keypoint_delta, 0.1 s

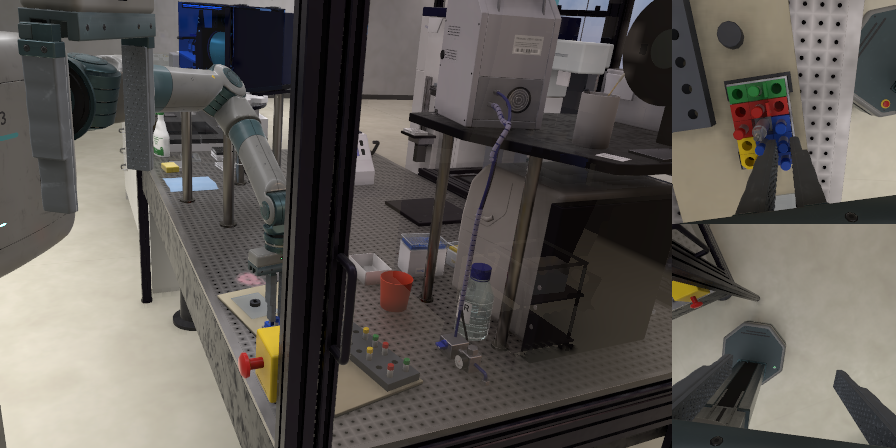R -196 151 505, 0 100 0, -14 0 -99, 128. L -90 664 1198, 1 100 0, -83 0 -56, 16. Base. Camera 1597, 2 34 94, 100 -7 0

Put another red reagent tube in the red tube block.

R500500500 L512461496490500495509500508 B500500500
